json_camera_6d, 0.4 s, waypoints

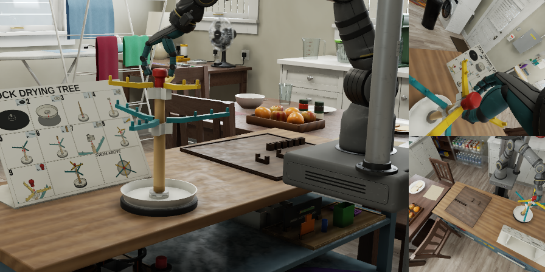R -106 -152 1470, -1 98 21, -92 -9 37, 47, tips 12 10 104, 18 70 106, 3 69 105. Base. Camera 495, 2 -98 -21
{"arm": {"position": [-0.106, -0.152, 1.470], "rotation": [-0.386, 0.190, -0.903, -0.923, -0.091, 0.375], "gripper": 0.047, "thumb": [0.012, 0.010, 0.104], "index": [0.018, 0.070, 0.106], "middle": [0.003, 0.069, 0.105]}, "base": [0.000, 0.000, 0.000]}

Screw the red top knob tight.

{"arm": {"position": [-0.105, -0.153, 1.471], "rotation": [0.469, 0.196, -0.861, -0.883, 0.084, -0.461], "gripper": 0.047, "thumb": [0.012, 0.010, 0.104], "index": [0.018, 0.069, 0.105], "middle": [0.003, 0.069, 0.106]}, "base": [0.000, 0.000, 0.000]}
